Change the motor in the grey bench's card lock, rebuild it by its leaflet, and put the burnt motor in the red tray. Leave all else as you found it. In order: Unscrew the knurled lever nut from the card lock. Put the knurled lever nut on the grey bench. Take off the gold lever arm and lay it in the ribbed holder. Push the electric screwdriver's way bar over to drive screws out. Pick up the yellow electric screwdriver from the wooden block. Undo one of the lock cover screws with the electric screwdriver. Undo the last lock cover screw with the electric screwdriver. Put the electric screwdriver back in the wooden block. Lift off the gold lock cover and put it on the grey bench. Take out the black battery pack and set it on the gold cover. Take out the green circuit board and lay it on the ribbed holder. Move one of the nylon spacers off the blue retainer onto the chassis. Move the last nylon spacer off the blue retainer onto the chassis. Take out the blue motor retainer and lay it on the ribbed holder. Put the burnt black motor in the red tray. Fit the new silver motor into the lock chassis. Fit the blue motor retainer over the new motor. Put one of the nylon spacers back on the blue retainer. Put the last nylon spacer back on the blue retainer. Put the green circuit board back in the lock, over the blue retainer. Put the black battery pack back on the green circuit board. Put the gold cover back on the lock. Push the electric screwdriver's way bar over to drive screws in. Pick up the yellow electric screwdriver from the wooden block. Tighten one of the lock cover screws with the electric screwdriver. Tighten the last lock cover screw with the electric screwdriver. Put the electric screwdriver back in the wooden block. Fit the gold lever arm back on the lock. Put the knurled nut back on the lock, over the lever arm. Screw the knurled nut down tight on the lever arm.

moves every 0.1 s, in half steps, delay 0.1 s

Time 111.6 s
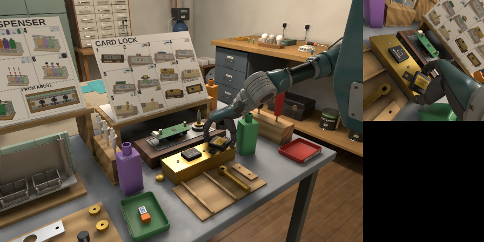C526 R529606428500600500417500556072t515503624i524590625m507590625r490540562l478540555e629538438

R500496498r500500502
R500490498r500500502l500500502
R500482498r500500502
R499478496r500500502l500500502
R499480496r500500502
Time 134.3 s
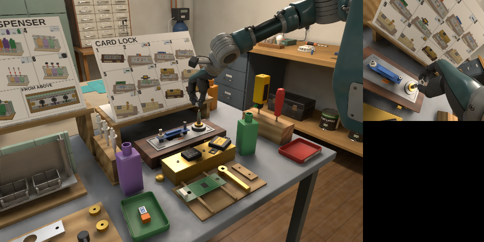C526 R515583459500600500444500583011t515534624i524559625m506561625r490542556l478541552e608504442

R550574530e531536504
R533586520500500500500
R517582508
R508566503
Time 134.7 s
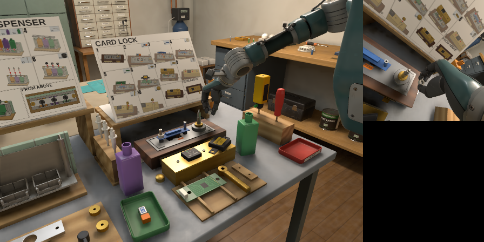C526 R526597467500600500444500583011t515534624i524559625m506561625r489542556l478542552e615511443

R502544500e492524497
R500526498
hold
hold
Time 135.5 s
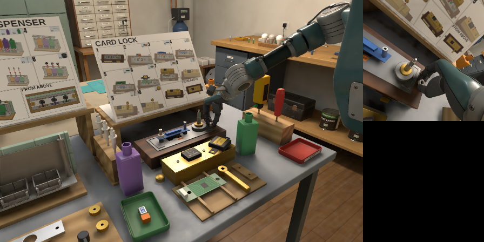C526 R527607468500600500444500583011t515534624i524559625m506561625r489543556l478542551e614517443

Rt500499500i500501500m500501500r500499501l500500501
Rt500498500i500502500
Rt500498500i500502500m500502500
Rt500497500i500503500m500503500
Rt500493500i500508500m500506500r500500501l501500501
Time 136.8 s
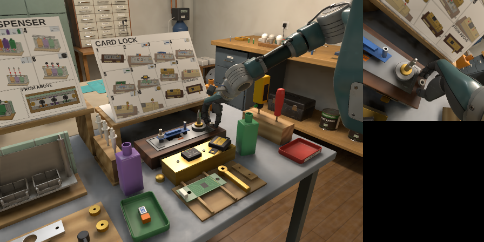C526 R527607468500600500444500583030t515526624i524571625m506572625r490540565l478539559e614517443

R500476498t502520492i499489497m500489496r500500497l501501497
R501488496t498479507i501507503m501506504r500500502l500499503
Rt498474509r500501503
hold
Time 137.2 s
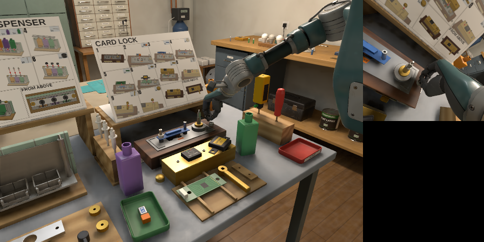C526 R528604468500600500444500583000t517549617i522560623m506559621r490540562l479540556e615515443

Rr500500502
hold
R497494496i500501500
R497474496
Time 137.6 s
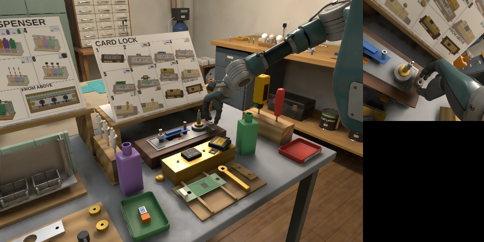C526 R528604468500600500444500583027t515526624i523568626m507568626r490541566l479539559e615515443

R493448495
R482422486e498454502
R468412474
R444424457
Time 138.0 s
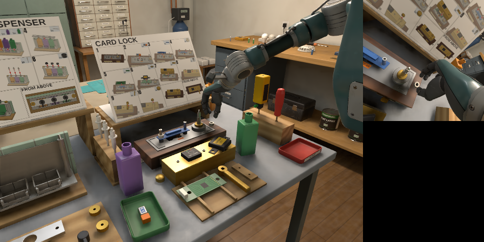C526 R526595467500600500444500583028t515525624i523568626m507568626r490540566l479539559e616510443

R424452445e430476491
R409484437
R407506436
R409524433
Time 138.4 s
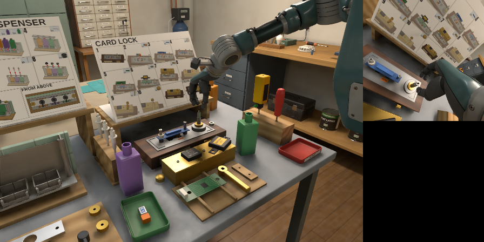C526 R512584457500600500444500583028t515525624i523568626m507568626r490540566l479539559e604504442

R411530435e403528468
R411536435e404532460
R413540439e409540455
R428548447e424544456
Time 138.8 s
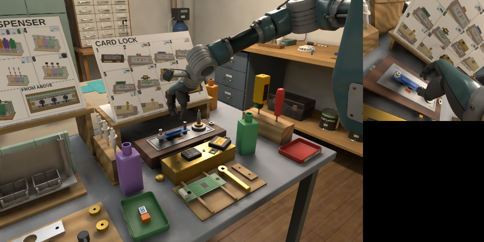C526 R493590444500600499444501583028t515525624i523568626m507568626r490540566l479539559e584510436

R444548461e444552461
R471542478502500502500e471558476
R491534489e494546489
R502520498
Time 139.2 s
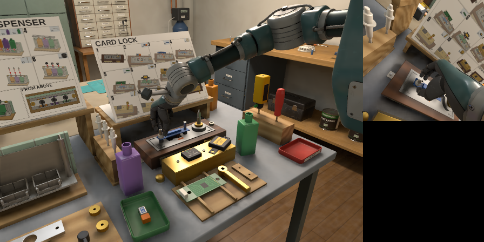C526 R481599435500600499444501583028t515525624i523568626m507568626r490540566l479539559e572520428

hold
hold
R500498498
hold
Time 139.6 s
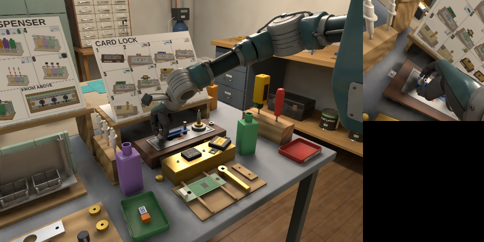C526 R481602436500600500444500583028t515525624i523568626m507568626r490540566l479539559e573523428

hold
hold
R502498500
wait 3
R498500498t500505500i500494500m500494500
R496502499e499516496
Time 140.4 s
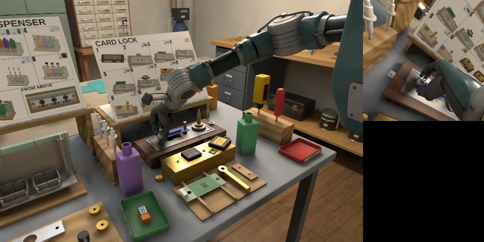C526 R481602436500600500444500583028t515525624i523568626m507568626r490540566l479539559e573523428

Rt500505500i500494500m500494500e499522496
Rt500504500i500494500m500494500
Rt500504500i500494500m500494500
Rt500504500i500494500m500499500
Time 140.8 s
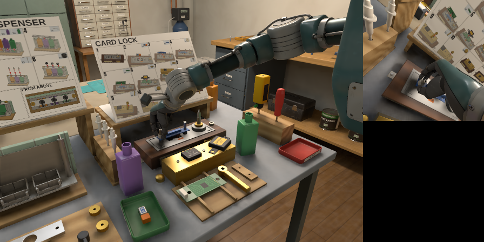C526 R480602436500600500444500583016t515531624i524562626m507562626r490540566l479539559e573525427

Rt499500500i500495500
Rt500505499i500497499m499495498
R502494498t501509497i499496498m499492497r500500498l500501498
R502486498t502513496i499495497m499491496r500500497l501500497
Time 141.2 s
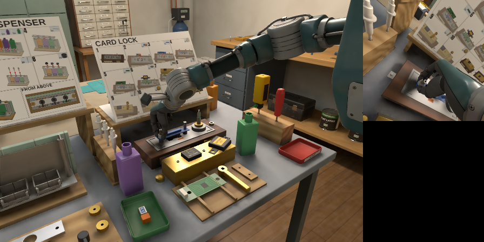C526 R480602436500600500444500583013t514531625i524558626m507561626r490540566l479539559e573525428

R502474498l501501497
R502464498i499494498m500491497r500500497l501501497
R500462498m500493498r500500497
R500468498i498493498m500494498l500500498
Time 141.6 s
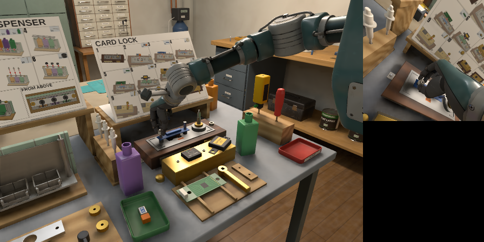C526 R481598436500600500444500583010t515533624i524558625m506558625r490540563l479540556e574523429

R500482498r500500497l500500498
Rt501508498i498495498m500496498l500500498
Rr500501497l500501498
Rl500501498
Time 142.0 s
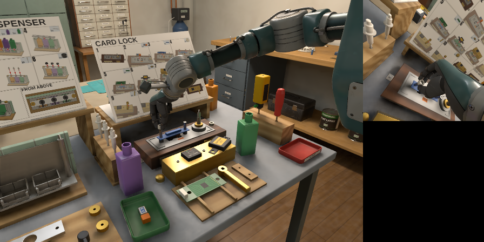C526 R481594436500600500444500583010t515533624i524557626m506558626r490540559l479540554e574521429

Rt502509498
hold
Rr500501499
hold
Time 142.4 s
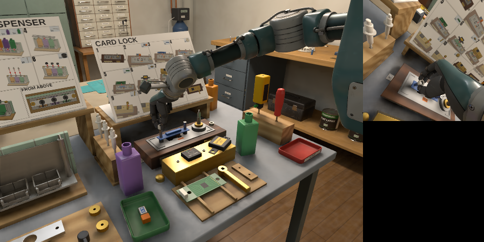C526 R481594436500600500444500583011t515532625i523558625m506559626r490541557l478541552e574521429

hold
R496488484
R492480469t501510497m500495498r499501499l500501499
R483492446e480524483
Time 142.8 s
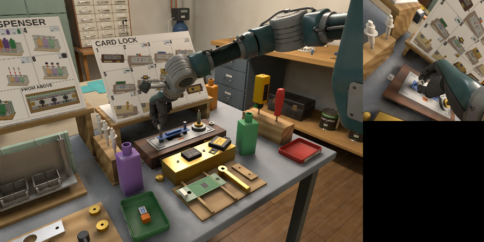C526 R480592434500600500444500583011t515532625i523558625m506559626r490542557l478541552e574521429

R477516428t501511497e476556471
R477544428i499494498e475578461
R480558440e482582458
R489562461t501512496e491576463
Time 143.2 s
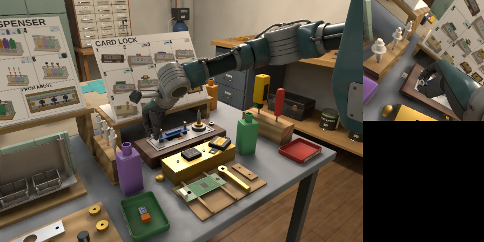C526 R476597421500600500444501583010t515532624i524558625m507559626r490543556l478542551e570529424

R495552480e498562470
R499536494e503542479
R502522498e504528487
R502510500
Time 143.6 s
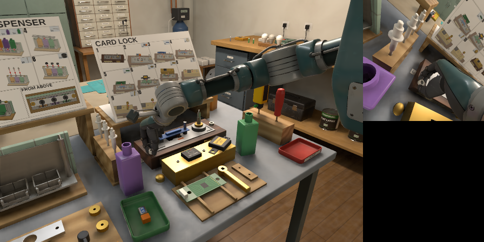C526 R475607418501600500444501583010t515533624i524558625m507559626r490543556l478542551e569542418

R500502500500500502500
Rt502512497i499493498m499494498
R502502498t502511497i499494498m500495498
Rt502508498i499495499m500496499
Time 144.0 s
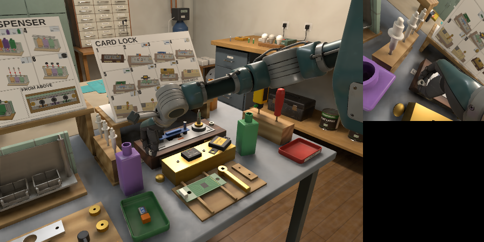C526 R475608418500600500444500583010t515533624i524557625m506558626r490543556l478542551e569544417

Rt500503499i499499499m500499499
Rt500499500i500501500m500501500
Ri500502500m500501500
Rt500498500i500502500m500502500
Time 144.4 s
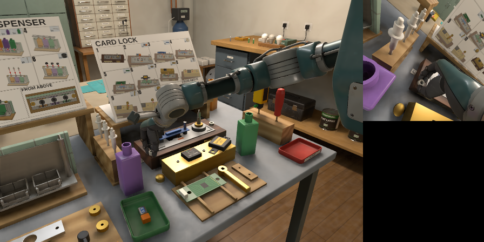C526 R475608418500600500444500583012t515532624i524558625m506559625r490543556l478542551e569544417

Rt500498500i500503500m500503500
Rt500494500i500508500m500508500r500499501l500499501
Rt500493500i500511500m500511500r500499502
Rt500496500i499511500m500511500r500498506l500499504
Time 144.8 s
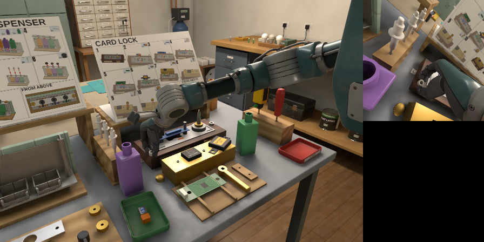C526 R475608418500600500444500583020t515528624i524562625m506563625r490542556l478542551e569544417

Rt500499500i499509500m500508500r500499504l501498506
Rr501498504
Rr501498503l501500503
R500498500m500500501r500499503l500500502
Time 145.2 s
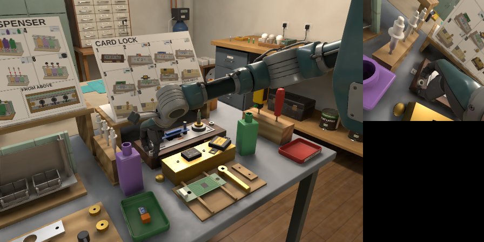C526 R475608418500600500444500583032t515525624i523572625m506572625r490540562l478539557e570544417

R500486500i501500501l500500502
R500474498i501498501m500499501r500500502
R502478498i501496500m500497500r500500502
R502490498i500496500m500497500r500501501
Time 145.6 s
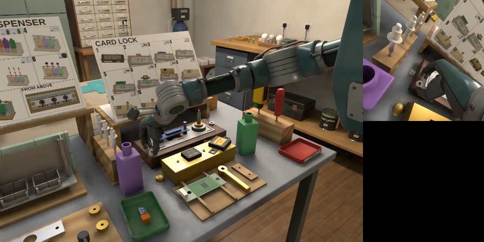C526 R475605418500600500444500583031t515525624i524572626m506572626r490539565l478540559e570543418

Rm500497500r500501501
hold
R500496498t500502500i500497500m500497500
R502478500t500505499i500497499m500497499
R507458505t501517496i499491498m500492497r500500498l501500499
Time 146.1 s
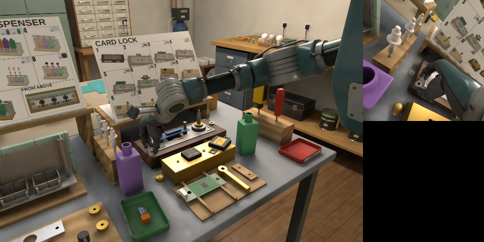C526 R475604418500600500445500583028t515525624i524568626m506568626r490540566l478540559e570542418

R517442524t500502500i500498500m500499500r500500501l501500500
R530440542t501510497i499494498m500494498r500500499l501500499
R545456563t500492502i500503501m500503502r500500501l500499501e546470546
R552478576m500502501
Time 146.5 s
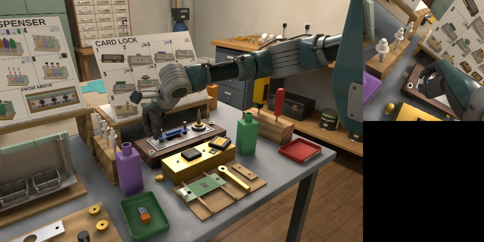C526 R478594423500600500444500583014t515534623i523562625m506563624r490540566l479540559e574538423

R555504580l500500501
R550522572
R537540552
R520546530
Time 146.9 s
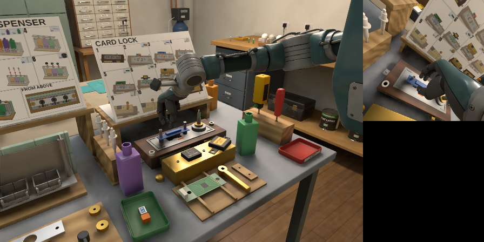C526 R488594438500600499444500583021t515528624i523565625m506565625r490540566l479539560e586536431

R507544509
R500532500502500500500e497510494
R499518496
hold
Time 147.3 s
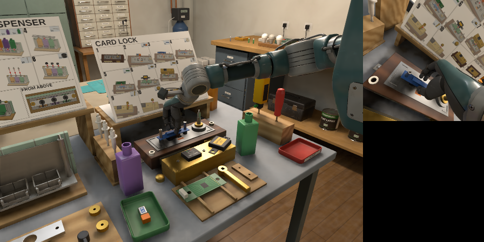C526 R491602443500600500444500583022t515528624i523565625m506565625r490540566l479539560e588540431

hold
hold
R500498498t500505500i500495500m500495500
R502498498
Rt500505500i500495500m500495500
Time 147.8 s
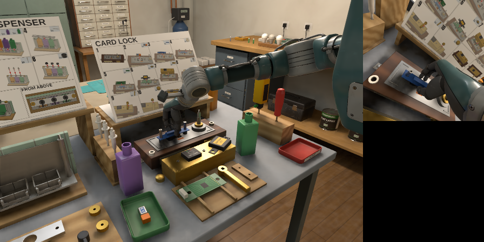C526 R491603443500600500444500583021t515529624i523564625m506565625r490540566l479539560e588540431

R502498498t500504500i500495500m500499500
Rt500504500i500495500
Rt500504500i500499500
Rt500502499i500497499m500497499
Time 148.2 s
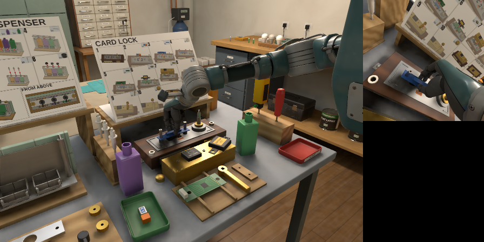C526 R491603443500600500444500583012t516534625i524560626m506562626r490540566l479539560e588540431

R499498496t500507498i499494498m500494498r500500499l500500499
R499492496t501512496i499491497m500492497r500500497l500500497
R499484496t501513495m499491496l501500497
R499470496500498500500i498491497r500500497
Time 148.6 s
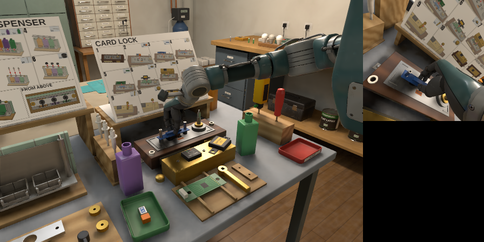C526 R491602443500600500445500583010t516535624i524560626m507562626r490540565l479539558e588540431

R499462496r500500497l501501498
R502460498l500500498
R502466498r500500497l500500498
R502480498r500500497l500500498
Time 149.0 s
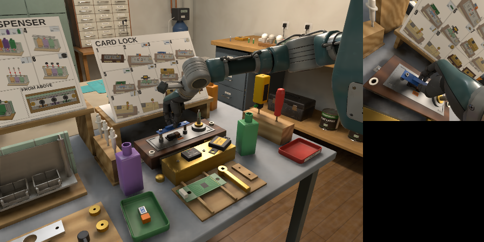C526 R491595443500600500444500583010t515535624i523559626m506562626r490540561l479540555e589537433

R500492498
Rr500501498l500501498
hold
hold
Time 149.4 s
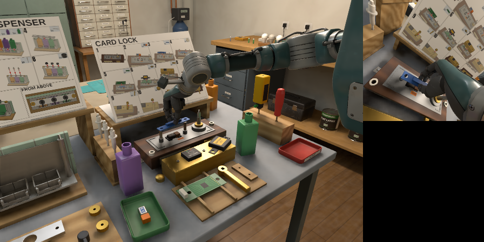C526 R491593443500600500444500583010t515535624i523558626m506562626r491540559l479540553e589536433

Rr499501498l500501499
R504492487
R512484472
R524484449500502500500r500502499l500501499e511494507
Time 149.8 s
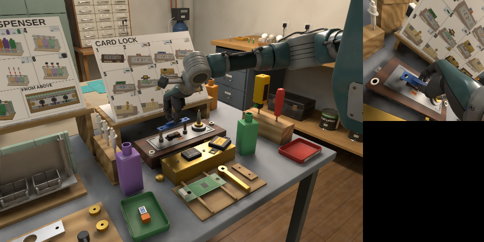C526 R492592441500600500444500583010t515535624i523558626m506562626r490541556l478541552e589536433

R534494421e513502504
R542506404e512514498
R543516400e507524493
R543520400500502498500e503528490
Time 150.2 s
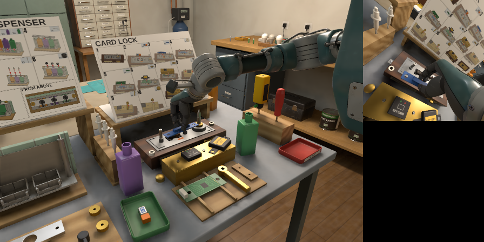C526 R499591426500600500445500583010t515535624i523558626m506562626r490543556l478542551e592536434

R545522397e498532486
R545522397e494532485
R543522400500502500500e489534481
R543526400e487538476
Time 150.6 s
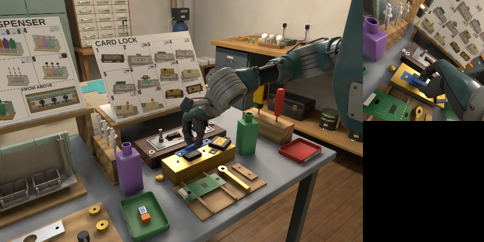C526 R508596405500600500445500584010t515535624i523558626m506562626r490543556l478542551e592542431

R543528400e484540470
R542534404498502498500e483544466
R540542406e481546462
R534550421
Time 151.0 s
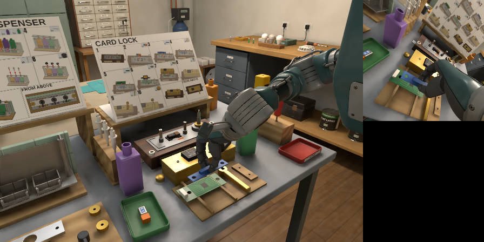C526 R517602385500600500447500585010t515535624i523558626m506562626r490543556l478542551e589551425

R523556445
R512550470
R504536487
R501520496
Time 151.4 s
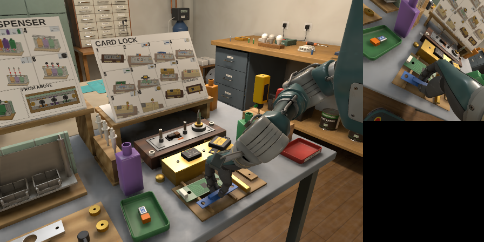C526 R521613375500600500447500585010t515535624i523558626m506562626r490543556l478542551e588559419

hold
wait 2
Rt501506498i500496499m500497499
Rt499500500i500499500m500499500
Rt500499500i500501500m500501500
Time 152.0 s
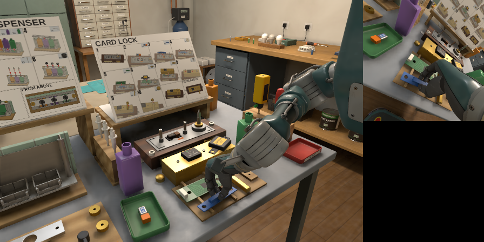C526 R521614375500600500447500585008t515535624i523557626m506560625r490543556l478542551e588560418

Rt500498500i499502500m500502500
Rt500498500i500503500m500503500
Rt500498500i500503500m500504500
Rt500497500i500504500m500504500
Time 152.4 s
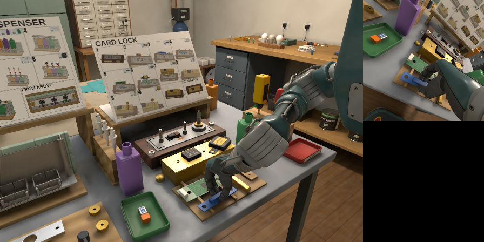C526 R521615375500600500447500585012t514533624i523559626m506561625r490543556l478542551e588560418

hold
Rt501498500i500504500m500501500r500499504l501498502
Rt501498500l500499502
Rr500498507l500499504
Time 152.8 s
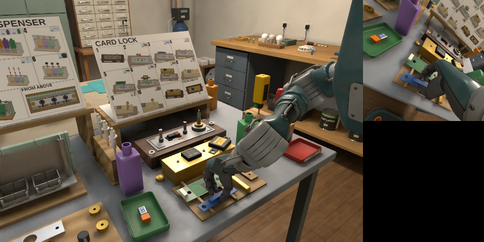C526 R521615375500600500447500585019t514530624i523564626m506565625r490543556l478542551e588560418

Rl500499503
R500494498r500500504l501497504
R500480498r500500502l501498503e493488505
R500476498r500500502l501499504
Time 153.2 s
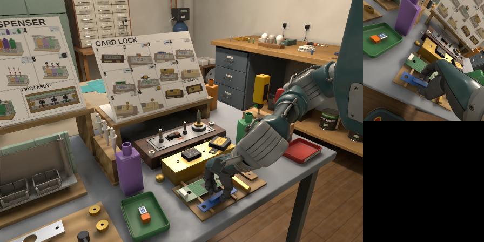C526 R521614375500600500447500585021t515529624i523565626m506565625r490541563l478540556e588560418

hold
Rt500499501r500499501
Rr500499501
hold
Re489484506
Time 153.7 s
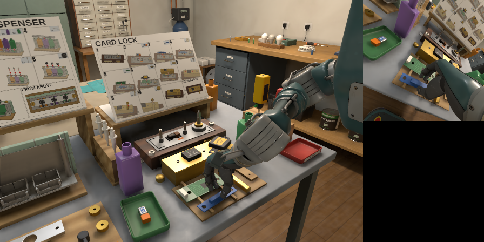C526 R521611375500600500447500585022t515528624i523565626m506565625r490540565l479539559e587559419

Re470456516
Re454432522
R500500498e448422519
R502500498500502498500e445418513
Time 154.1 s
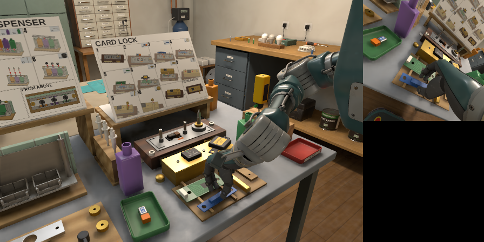C526 R521611375500600500447500585022t515528625i523565626m506565625r490540566l479539559e582551422

Re444416505
R502500500e445414497
Re446414491
R502500500e445414481
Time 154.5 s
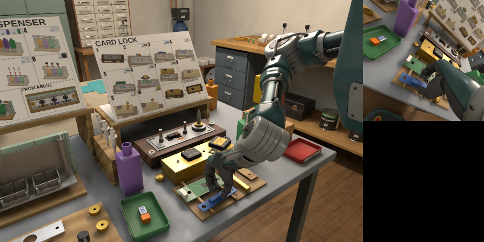C526 R521611375499600500447500585022t515528625i523565626m506565625r490540566l479539559e571534423

R502500498500500498500e459434483
hold
hold
R502498500
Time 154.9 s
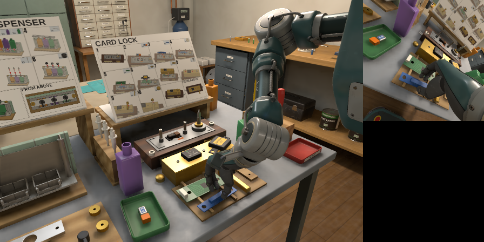C526 R521611375500600500447500585022t515528625i523565626m506565625r490540566l479539559e562521420

hold
Rt500499500i500501500m500501501
R495486507t500495500i500505500m500506501e511498511
R490468517m500506500e527500525
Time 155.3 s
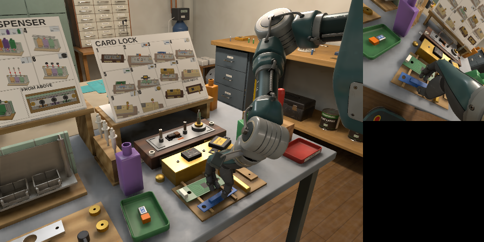C526 R521611375500600500447500585022t515528625i523566626m506565625r490540566l479539559e563521420

R479458543e552508542
R468460567500498500500e571518551
R461466588e567502546
R458474594500498502500e551480536
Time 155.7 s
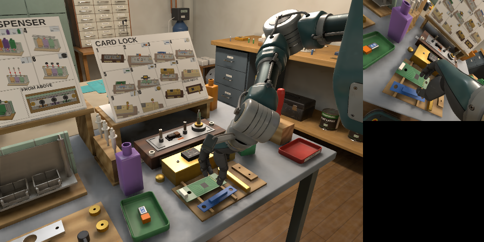C526 R517604384501600500447501585032t515523625i523570626m506571625r490540566l479539559e572523427

R454478595e538470527
R454482593e529470520
R456484593e526478517
R456488595502498502500e520484512
